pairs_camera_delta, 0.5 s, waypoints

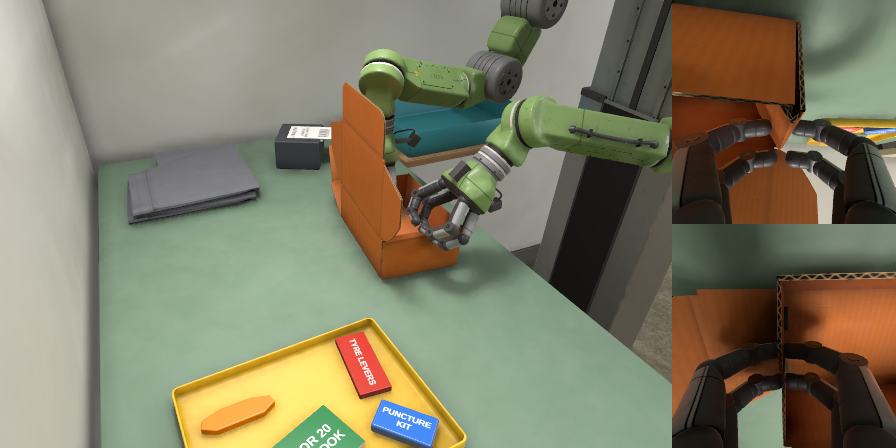R 77 -56 1020, -3 85 53, 31 51 -80, 0, tips 19 -9 130, 18 6 130, -18 7 130, -18 -8 130. L 143 20 817, -67 72 17, 37 53 -77, 16, tips 18 12 129, 18 -20 127, -18 -14 128, -18 10 127. Base. Camera 540, 0 -84 -54

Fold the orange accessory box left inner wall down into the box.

R: position x=+0 y=+1 z=+1 rotation rx=+0.1 ry=-0.1 rz=+0.0 thumb thumb_x=+0 thumb_y=+6 thumb_z=-3 index index_x=+0 index_y=-11 index_z=-6 middle middle_x=+0 middle_y=-11 middle_z=-6 ring ring_x=+0 ring_y=+13 ring_z=-9 | L: position x=+0 y=+0 z=-3 rotation rx=+2.7 ry=-5.8 rz=-1.9 grip=-15 thumb thumb_x=+0 thumb_y=-3 thumb_z=-2 index index_x=+0 index_y=+2 index_z=-1 middle middle_x=+0 middle_y=+0 middle_z=+0 ring ring_x=+0 ring_y=-1 ring_z=+0 | base forward=+0 left=+0 turn_left=+0.0
